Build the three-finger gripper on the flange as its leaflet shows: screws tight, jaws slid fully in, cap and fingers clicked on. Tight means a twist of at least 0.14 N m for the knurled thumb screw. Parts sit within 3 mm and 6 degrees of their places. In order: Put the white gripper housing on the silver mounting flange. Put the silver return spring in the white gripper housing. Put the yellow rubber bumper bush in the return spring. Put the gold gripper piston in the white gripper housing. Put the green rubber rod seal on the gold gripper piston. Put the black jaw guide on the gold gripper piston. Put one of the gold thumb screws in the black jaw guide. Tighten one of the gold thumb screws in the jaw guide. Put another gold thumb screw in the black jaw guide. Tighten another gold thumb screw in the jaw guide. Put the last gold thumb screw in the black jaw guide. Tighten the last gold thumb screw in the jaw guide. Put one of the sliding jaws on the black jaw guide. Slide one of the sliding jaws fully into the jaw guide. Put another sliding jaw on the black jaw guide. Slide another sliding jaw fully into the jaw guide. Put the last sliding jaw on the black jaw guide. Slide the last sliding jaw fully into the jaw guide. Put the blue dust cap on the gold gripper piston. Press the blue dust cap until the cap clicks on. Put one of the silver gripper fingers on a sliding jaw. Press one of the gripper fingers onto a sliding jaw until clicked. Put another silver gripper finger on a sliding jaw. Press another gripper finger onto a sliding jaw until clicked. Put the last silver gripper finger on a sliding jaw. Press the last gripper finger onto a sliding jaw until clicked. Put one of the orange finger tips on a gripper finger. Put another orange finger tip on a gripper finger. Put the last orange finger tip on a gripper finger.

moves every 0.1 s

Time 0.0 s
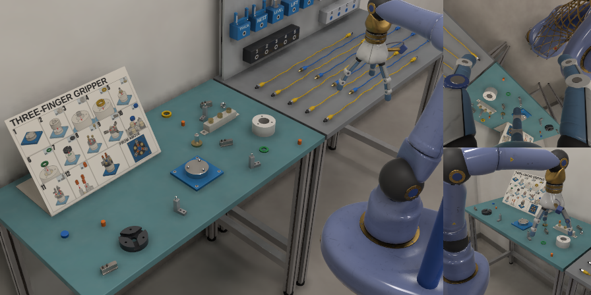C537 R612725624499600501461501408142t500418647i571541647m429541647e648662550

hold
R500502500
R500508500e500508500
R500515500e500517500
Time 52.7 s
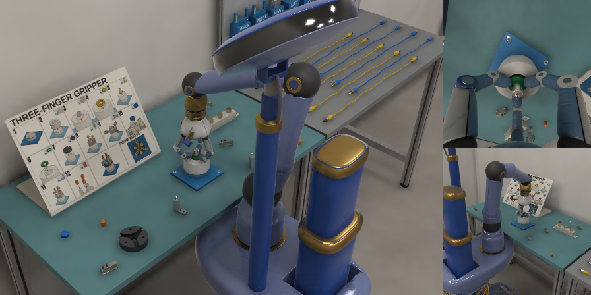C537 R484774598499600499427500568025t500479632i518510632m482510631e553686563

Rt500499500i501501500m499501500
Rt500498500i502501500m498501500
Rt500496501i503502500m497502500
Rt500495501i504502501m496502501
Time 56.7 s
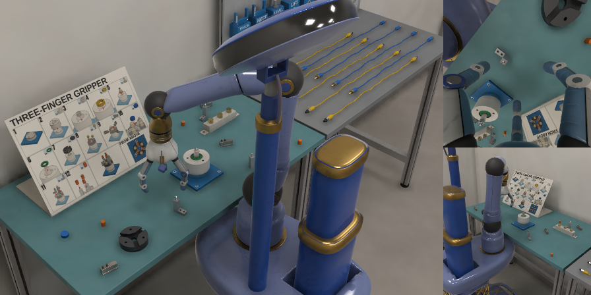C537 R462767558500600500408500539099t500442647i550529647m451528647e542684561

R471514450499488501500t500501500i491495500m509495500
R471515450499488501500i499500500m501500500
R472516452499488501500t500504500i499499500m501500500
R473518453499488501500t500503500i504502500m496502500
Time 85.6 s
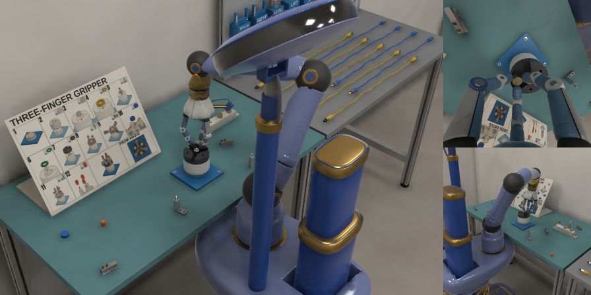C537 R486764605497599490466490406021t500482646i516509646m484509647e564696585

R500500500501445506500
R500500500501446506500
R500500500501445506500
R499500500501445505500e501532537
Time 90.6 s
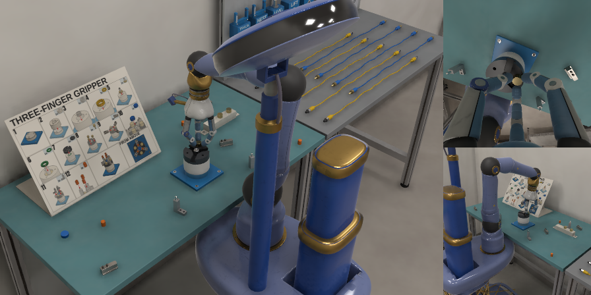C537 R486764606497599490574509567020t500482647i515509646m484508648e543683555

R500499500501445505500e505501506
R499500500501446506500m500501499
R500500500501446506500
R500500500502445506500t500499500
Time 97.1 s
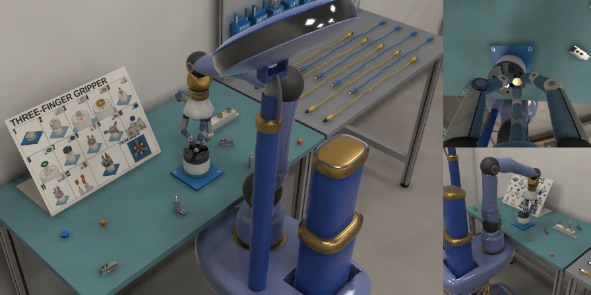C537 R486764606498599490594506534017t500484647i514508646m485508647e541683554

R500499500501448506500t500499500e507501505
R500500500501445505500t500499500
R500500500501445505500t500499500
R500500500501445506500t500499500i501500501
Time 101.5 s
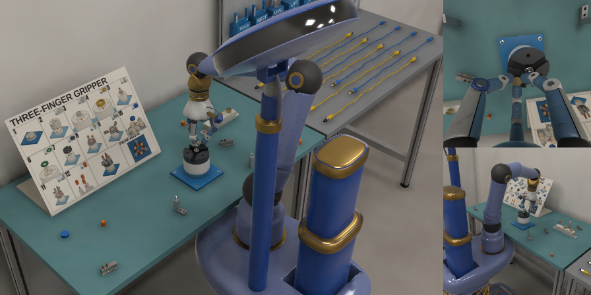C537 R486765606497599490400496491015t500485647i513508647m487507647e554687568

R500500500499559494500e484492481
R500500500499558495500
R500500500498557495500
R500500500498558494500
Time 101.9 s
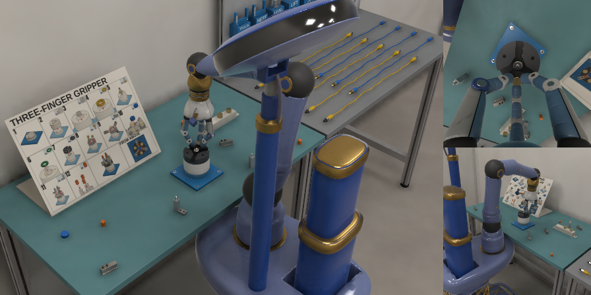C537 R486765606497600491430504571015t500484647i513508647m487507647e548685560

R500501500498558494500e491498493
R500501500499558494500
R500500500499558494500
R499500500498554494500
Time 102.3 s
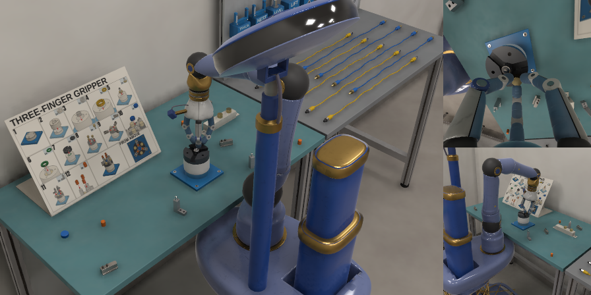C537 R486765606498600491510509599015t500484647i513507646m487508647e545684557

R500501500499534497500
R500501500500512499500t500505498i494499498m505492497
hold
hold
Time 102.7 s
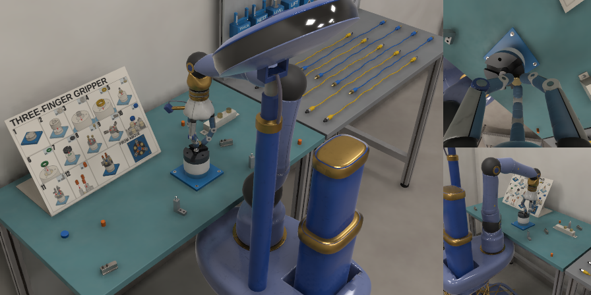C537 R486765606497599490540510591014t500485646i513507646m487509648e543683556

Rt500503499i497500499m503496498
Rt500500499i500500499m500501500
Rt500499500i501501500
Rt500498500i501501500m499501500
Rt500498500i502501500m498501499
Rt500497500i503501500
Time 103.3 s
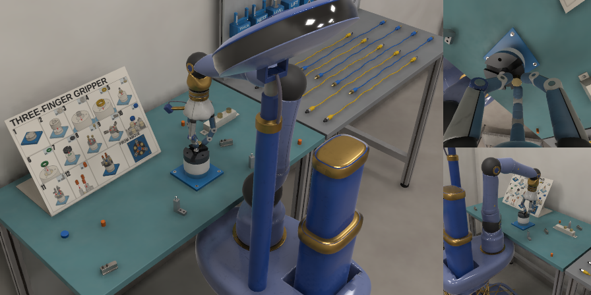C537 R486765606497600490539510591019t500482646i514508646m486510647e543683556

Ri502501500m498501500
Rt500499500m498501500
R500498499503500499500
R500496498508500498500
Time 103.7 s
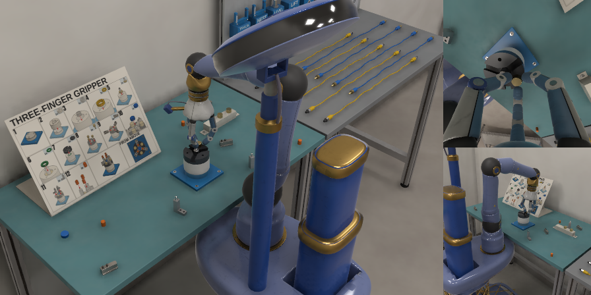C537 R486765606499600494540506592022t500481646i516509646m484511647e544684556

R500495498509487499500m499500500
R500497500505464500500m499499500e513502505
R500500501502449500500
R499500500500444500500m500499499
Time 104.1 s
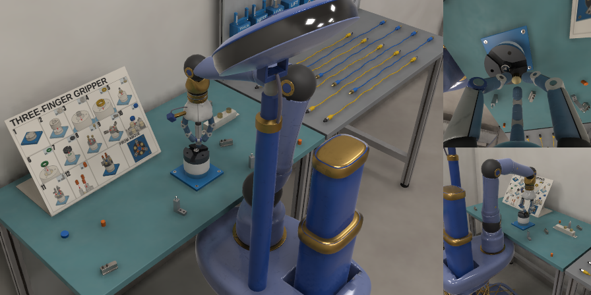C537 R486764606500600501485499599022t500481646i516509646m483511647e549684557

R500499499500443500500
R500500500500444500500e510504513
R500500500500444500500m500499500
R500500501500443500500
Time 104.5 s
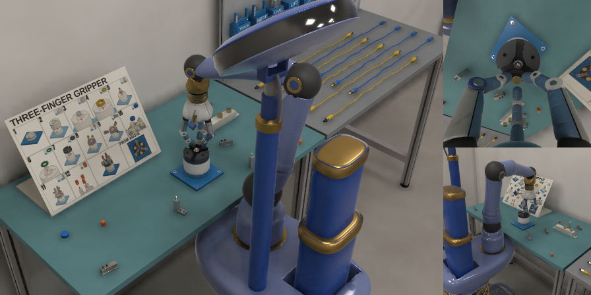C537 R486764605499600501415499553022t500481646i516509646m483510646e554686562

R500502500500456500500e508504514
R500505500500479500500
R500505500t500504500i496498500m504498500
hold
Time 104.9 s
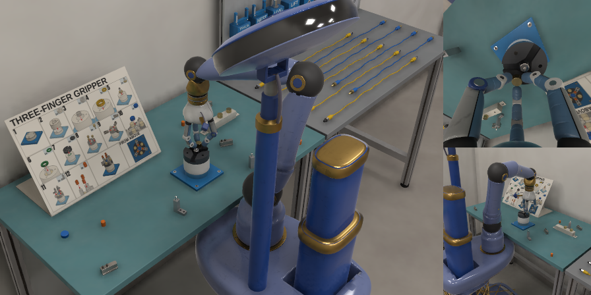C537 R486766605499600501403499526019t500483646i515508647m485509647e556687566

Rt500504500i496498500m504498500
Rt500499500i500501500m505498500
Rt500505498i494497497m506497497
Rt500514493i482490489m517490489
Rt500519490i477486484m522487484
R500500500i478487485m521488485
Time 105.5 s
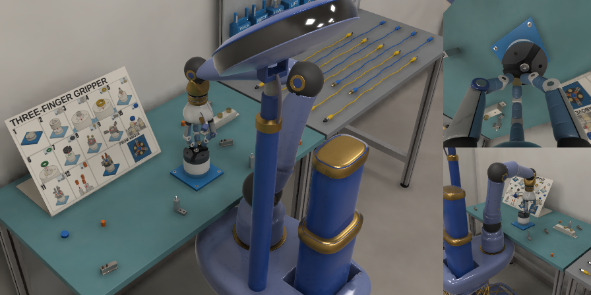C537 R486766605499600501404499527013t500485646i512507646m488507646e556687566

R500500500500506500500
R500499500500517500500i479487486
R500499500500525500500m520488486
R500500500500527500500
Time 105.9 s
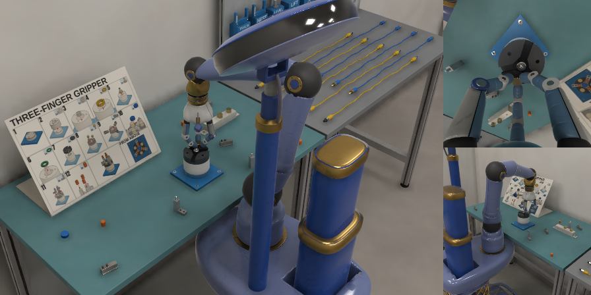C537 R486766606499600501414499552013t500485646i514505646m490508645e554686563

R499499500500528500500
R499499500500528500500t500518490i475490484m519485486e495499495
R499500499500522500500t500521488i471489481m520483483
R500500500500511500500t500523486i468488478m522481481
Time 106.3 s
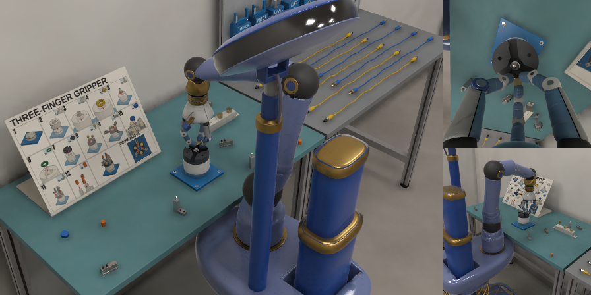C537 R486766606500600501437499578012t500485646i514504646m491508645e552685561

Rt500524486i467488477m523480480
hold
R499499499
R499499499500504500500
R499500500500512500500t501523486i467489477m522479480
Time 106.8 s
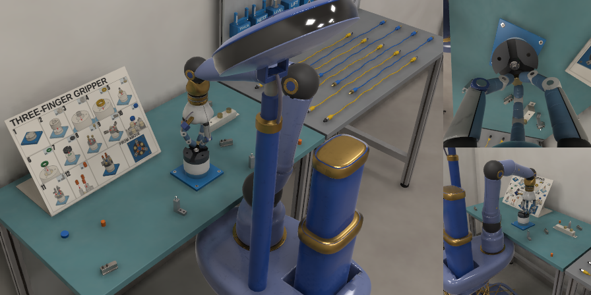C537 R486766605500600500440499580012t500485646i514504646m491508645e551685560

R499500500500513500500
R499499500500507500500
Rt501523486i466490477m521478480
hold
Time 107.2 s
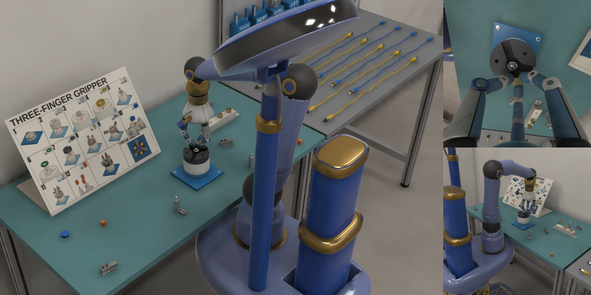C537 R486766606500600500449500586012t500485646i514504646m491508645e551685559

hold
R499499499500507500500t501523486i466491477m521477480
R499499499500513500500
R499500500500509500500t501523486i465491477m520476480
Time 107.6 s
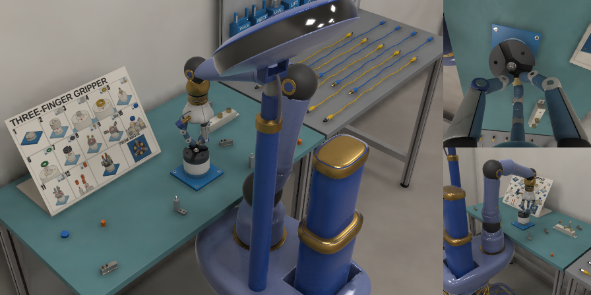C537 R486766605500600500457500590012t500485646i514504646m491508645e550685559

Rt501523486
R499500500500501500500t501523486i465492477
Rt501523486i465492476m520475480
R498499500501497500500t502523486
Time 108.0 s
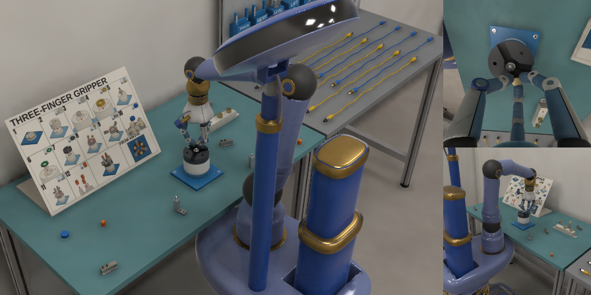C537 R486766605500600500460500592012t500485646i514504646m491508645e550685559

R498499500501479500500t502523486
R499500500500464500500t501518490i473490483m518483485e507502509
R499500500500472500500t500506497i491497496m507494496
R500499500500489500500t500499500i503498500m503502499
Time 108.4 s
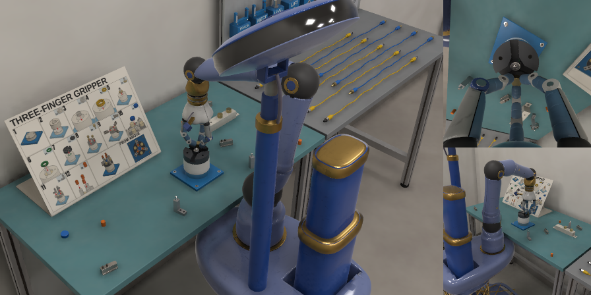C537 R486766605500600501430499571013t500485646i511507646m487506646e552685561

Rt500499500i504498500m502503499
R500500500t500499500i504498500m502503499
Rt500498500i503499500m501503499
Rt500496500i504502500m497504500
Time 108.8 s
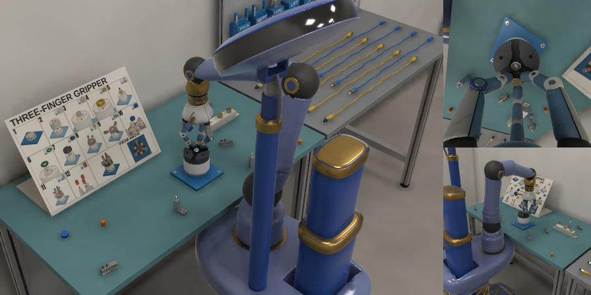C537 R486766605500600501429499570018t500482646i516506646m487509646e552685561

Rt500495500i503504500m495503500
Rt500497500m494501500
Ri501503500
hold
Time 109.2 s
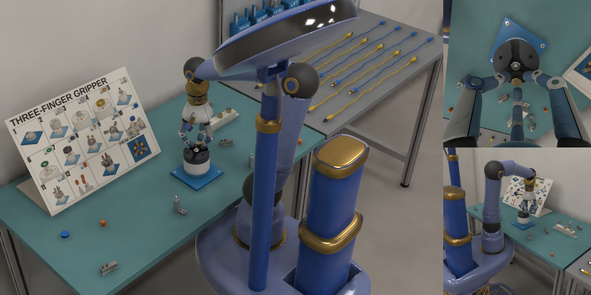C537 R486766605500600501429499570028t500478646i519510646m481511646e552685561

hold
R500492500
R501485502500499500500t500498500i502502500m498501500
R503486512500496500500
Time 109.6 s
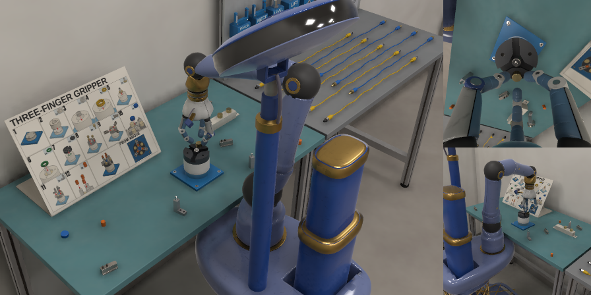C537 R486762606500600501428499569030t500477646i520511646m480512646e553686561

R506491525500493500500
R510498541500488500500
R514503552500484500500e467495506
R514507552500484500500e446494499
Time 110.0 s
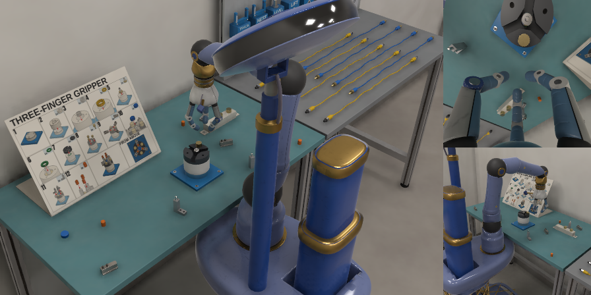C537 R491761625499600499416500554033t500476646i521512646m479512646e544684563

R513506548501486500500e416498489
R513506549502486500500e404508498
R514511556502484499500e423518525
R516516561502482500500
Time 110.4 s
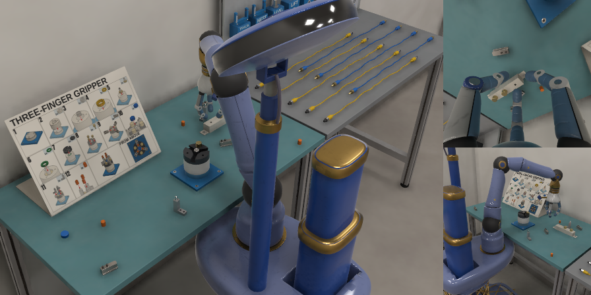C537 R497765647500600500406501534033t500476646i521512646m479512646e508687565

R517518560501482500500
R515519552501485500500
R511519538502489500500
R507515523502493501500
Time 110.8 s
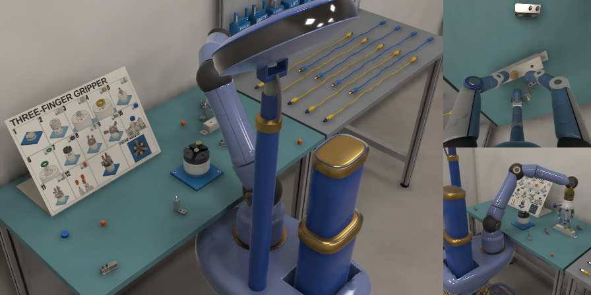C537 R502773666501600500401501514033t500476646i521512646m479512646e498697585

R503509510
R501505503
hold
hold
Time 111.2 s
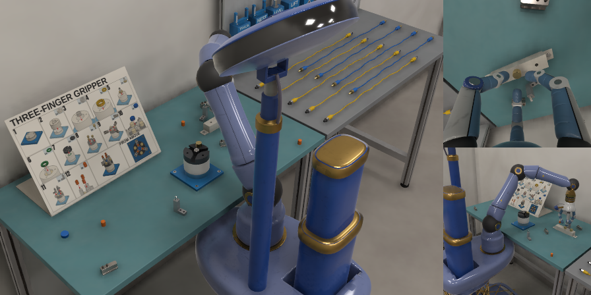C537 R503775668500600501401500513033t500476646i521512646m479512646e498698588

hold
R500505500
R500510499
R500513499
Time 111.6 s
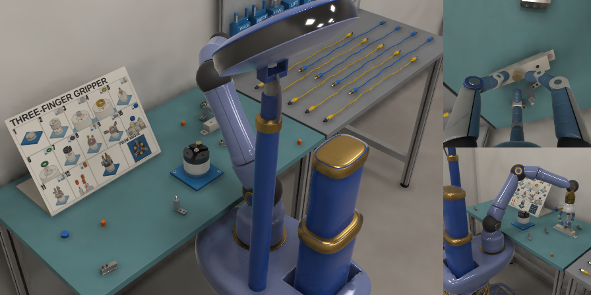C537 R503778668500600501401500513033t500476646i521512646m479512646e498698588

R500513500
R500508500
hold
hold
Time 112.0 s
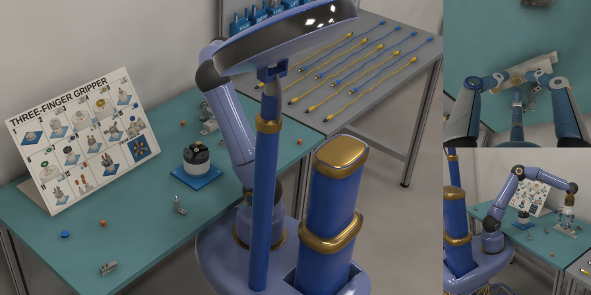C537 R503780668500600501401500513033t500476646i521512646m479512646e498699588

Rt500502500i498499500m501499500
Rt500504500i496498500m503498500
Rt500504500
Rt500504500i496498500m503498500
Rt500504500i496498500m503498500
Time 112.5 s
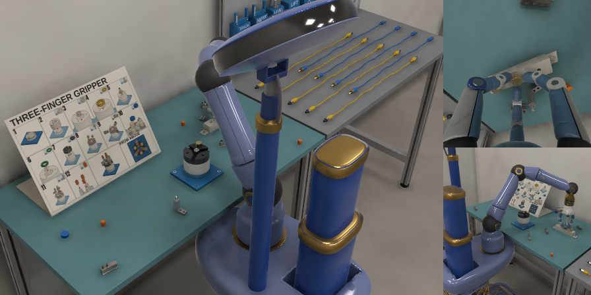C537 R503780668500600501401500513024t500481646i517510646m482510646e498699588

Rt500504500i496498500
Rt500504500i496497500m503498500
Rt500504500i496497500m503498500
Rt500499500i496497500m503498500
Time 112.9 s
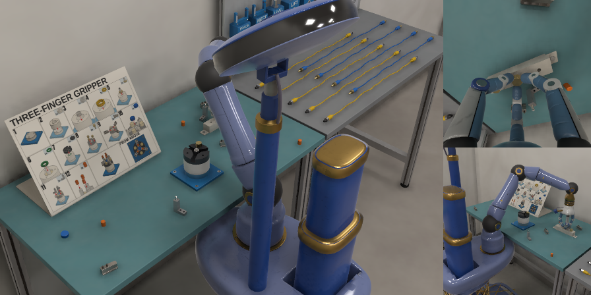C537 R503780668500600501401500513017t500484647i513508647m485508646e498699588

Rt500499500i501500500m501500501
Rt500504498i496498497m503498498
Rt500508497i492495495m507496496
Rt500510496i488493494m510494494
hold
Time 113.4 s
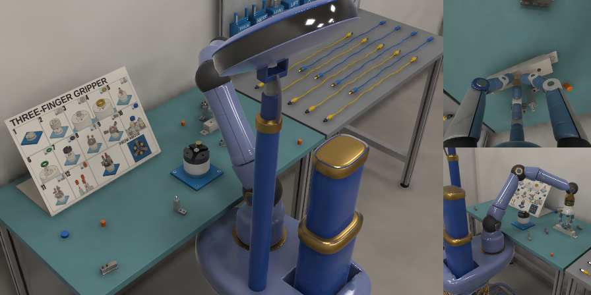C537 R503780668500600501401500513014t500485646i512507646m486508646e498699588

Rt500506498i493496497m506497497
hold
Rm507497497
R500499500i494495496
